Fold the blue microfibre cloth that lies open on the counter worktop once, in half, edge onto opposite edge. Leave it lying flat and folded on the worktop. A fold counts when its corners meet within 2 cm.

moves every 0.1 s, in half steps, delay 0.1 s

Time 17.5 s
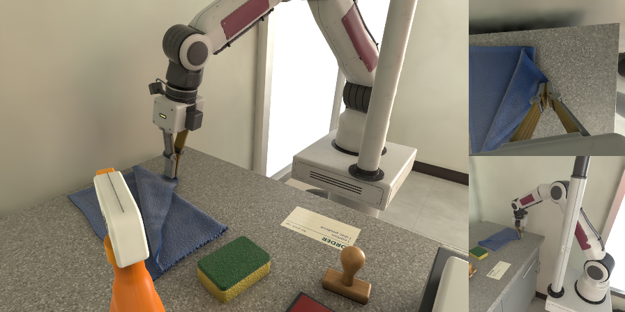C525 R465582407481598509551502586002

R500496500
hold
hold
R499486496497502503500
R496468491492506508500
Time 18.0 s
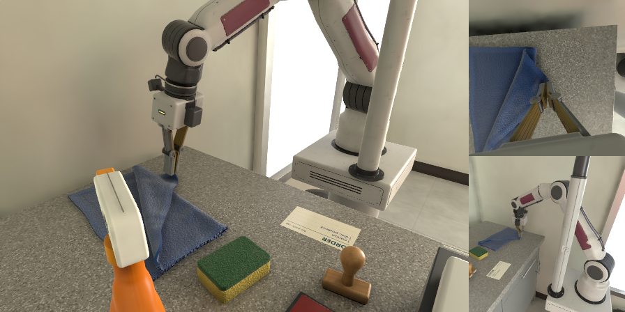C525 R465581407481598509551502586002

R490440485486510513500
R483420481484512514500
R473408478482514514500
R463406475479516515500
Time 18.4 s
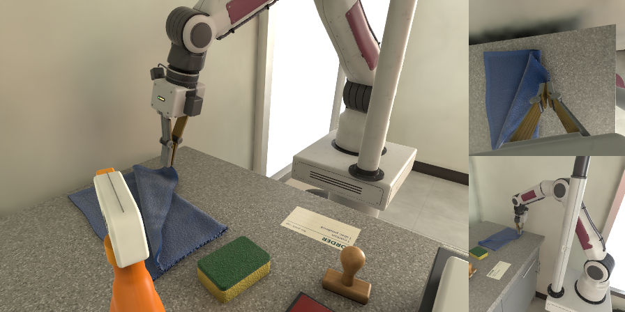C525 R463573404475597504555511583002

R454410473477516514500
R444418470477516514500
R431434466477514514500
R419452463479514515500
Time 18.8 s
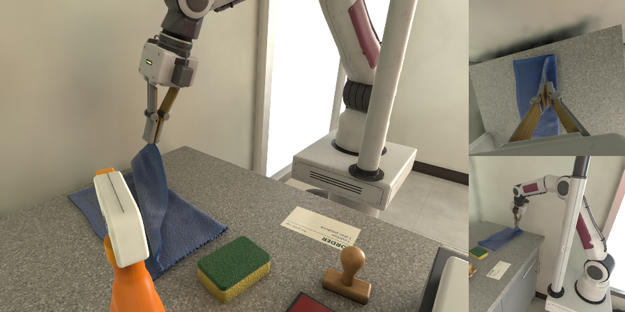C525 R456557400467594494560525575002

R411480463480514513500
R406504466483514508500
R407532470484516506500
R410552473484516504500
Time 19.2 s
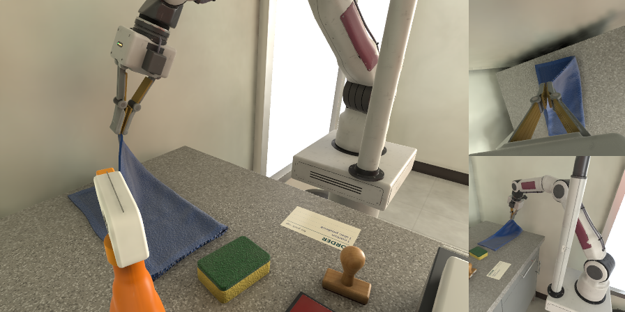C525 R442552394460591487564538567002

R419568478485516500500
R428578484488514497500
R439582487488514497500
R451580490490512497500
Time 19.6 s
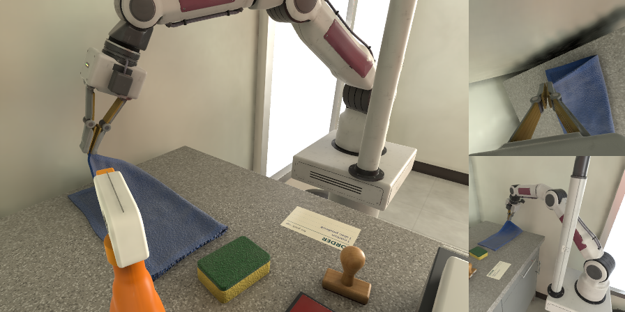C525 R428562390460590483570542557002

R462572494490512497500
R472564496492510498500
R481552501494508500500
R485542500495506503500
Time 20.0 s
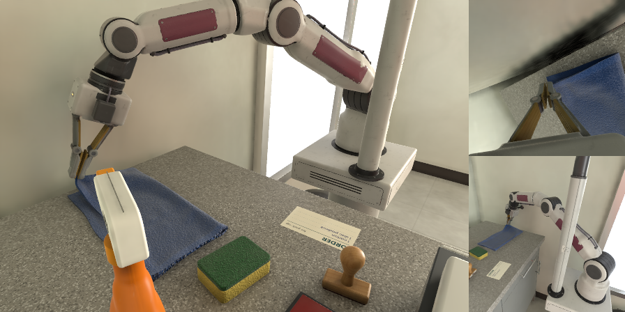C525 R420575388460590482575543550002

hold
R496512499498502501500
hold
hold
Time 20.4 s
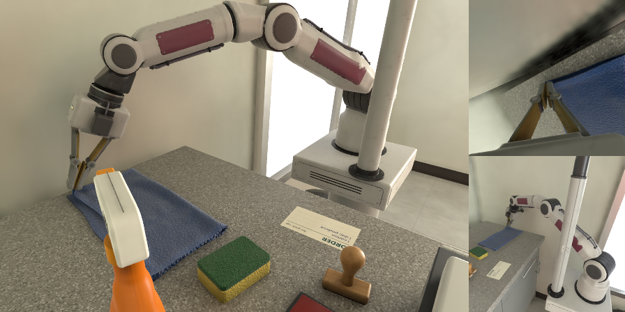C525 R419580388459589481576545546002

hold
R500500500500500500515
R498498499
R498484499
R499464502500500500530
R511438505
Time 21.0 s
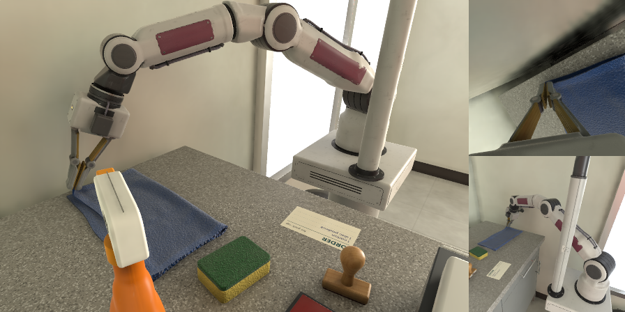C525 R418580388459589480576545546005

R525418513501500498526
R544408521
R560410529501500498522
R569420534
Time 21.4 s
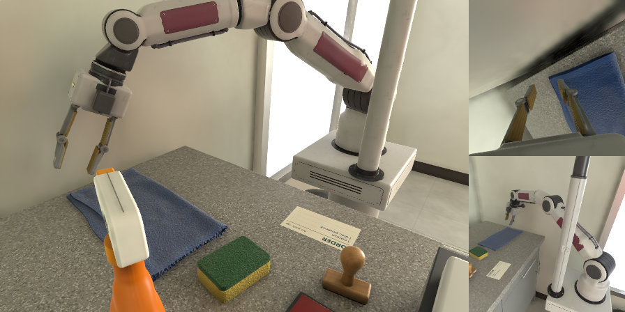C525 R422568390459589481576545546051

R571432534500500500515
R568446531
R559456527
R541474518
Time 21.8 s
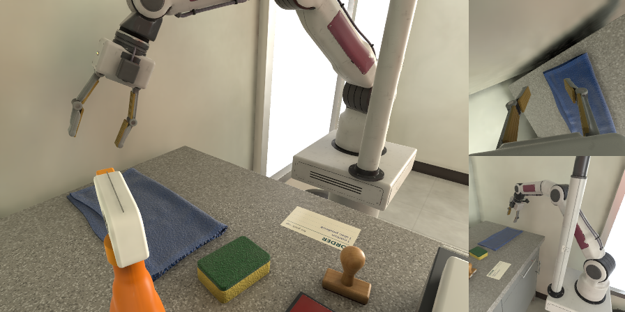C525 R433555396459589480576546546079

R520488510
hold
hold
hold
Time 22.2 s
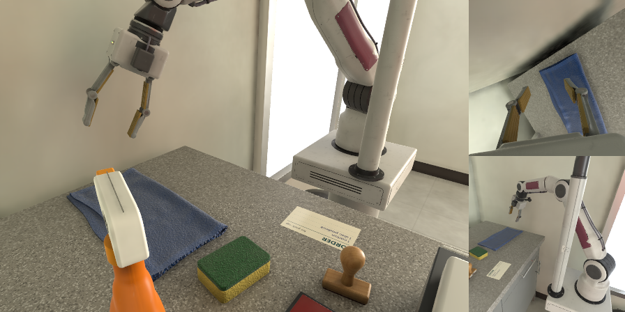C525 R439552398459589480576545546079

hold
hold
hold
hold
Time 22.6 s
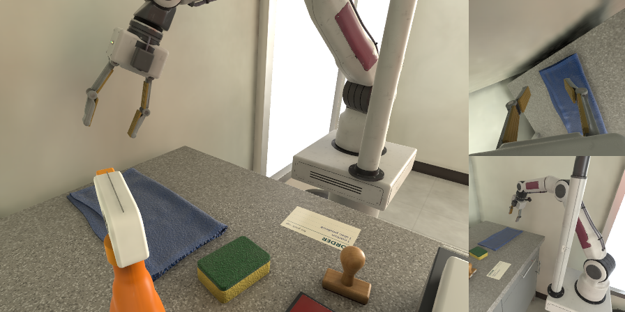C525 R438552398459589480576545546079

hold
hold
hold
hold
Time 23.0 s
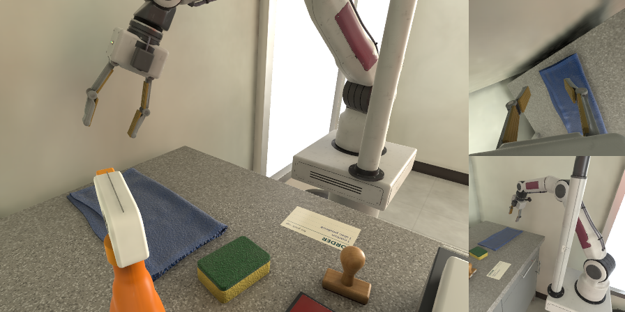C525 R438552398459589480576545546079

done
